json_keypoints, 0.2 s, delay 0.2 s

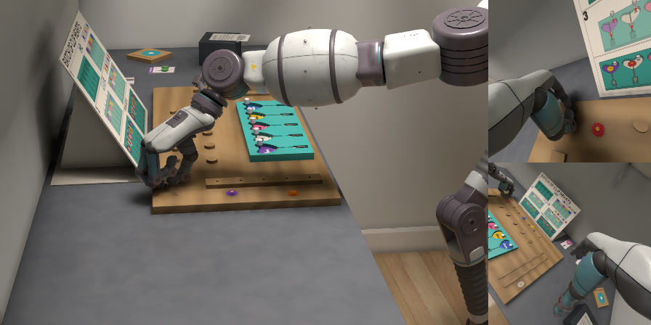R 538 -546 283, 0 0 -100, 100 0 0, 119, tips 21 -14 152, 30 130 154, 6 130 155. L 1004 26 20, 7 -2 -100, -99 -11 -7, 0, tips 24 -43 134, 27 -69 136, 9 -54 84. Camera 1542 1374 696, -43 -81 -40, -88 47 0
{"right": {"points": [537.5, -546.5, 402.8, 468.0, -546.5, 282.8, 607.0, -546.5, 282.8], "thumb": [21.3, -13.5, 151.9], "index": [30.0, 129.6, 153.6], "middle": [5.7, 130.3, 154.5]}, "left": {"points": [995.4, 27.7, 139.5, 993.7, 24.4, 19.2, 1013.5, 26.7, 20.5], "thumb": [24.3, -43.2, 133.6], "index": [27.5, -68.7, 136.1], "middle": [8.6, -54.5, 83.8]}}

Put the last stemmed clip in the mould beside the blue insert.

{"right": {"points": [537.3, -546.5, 403.0, 467.9, -546.7, 283.0, 606.9, -546.6, 283.1]}, "left": {"points": [954.8, 0.6, 174.0, 952.7, -1.5, 53.6, 972.8, -2.9, 55.0], "thumb": [24.8, -47.1, 132.1], "index": [28.3, -65.0, 134.7], "middle": [8.6, -55.0, 83.1]}}
